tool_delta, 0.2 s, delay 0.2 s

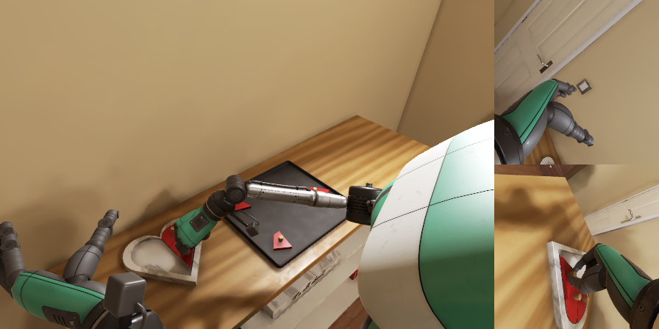R -139 700 562, -32 92 24, -69 -5 -73, 1, tips 15 35 124, 16 59 126, 6 44 65, -10 41 58, -22 41 52. L -223 309 281, -29 -3 96, 96 4 29, 96, tips 15 12 123, 21 -106 124, 4 -106 125, -13 -107 122, -28 -104 102. Base. Camera 748, 2 60 80, 100 -3 0

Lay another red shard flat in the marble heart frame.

R500496505500500500499t500508498i501492497m500500500r500500500l501499500 L500500500 B500500500
